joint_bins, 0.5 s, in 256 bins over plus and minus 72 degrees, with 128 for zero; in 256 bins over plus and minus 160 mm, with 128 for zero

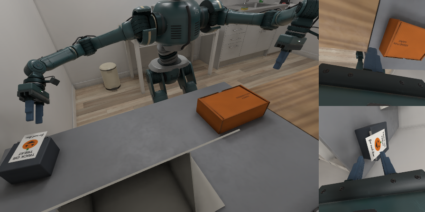R joints 123 118 -113 74 107 -47 -133, 323 -762 112, 80 -18 -58, 56 -11 82, 40. L joints 86 40 -69 82 93 -99 43, 535 203 178, 2 -21 -98, 2 -98 21, 0. Torso joints 377. Base. Camera 903 -503 489, -72 30 -63, 42 91 -5

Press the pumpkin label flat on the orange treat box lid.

139 119 108 116 137 136 122 56 128 128 128 128 128 128 128 0 128 128 128 128
